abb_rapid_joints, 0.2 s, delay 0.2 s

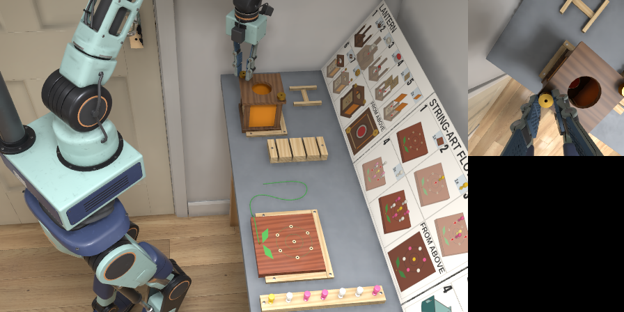R joints -2 34 -3 98 1 48 166, 543 -4 151, 0 -1 -100, 22 -98 1, 24. Torso joints 405. Base. Camera -308 -749 1061, 49 44 -75, 69 -72 3
MoveAbsJ [-1.7,34.0,-2.6,97.9,1.5,48.1,166.1], vmax, fine, tool0;
g_MoveTo 23.8;
Set_torso [405.3];
Set_base [0.0,0.0,0.0];

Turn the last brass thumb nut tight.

MoveAbsJ [-1.6,34.1,-2.5,98.0,1.4,48.0,165.7], vmax, fine, tool0;
g_MoveTo 34.0;
Set_base [0.1,0.0,0.0];
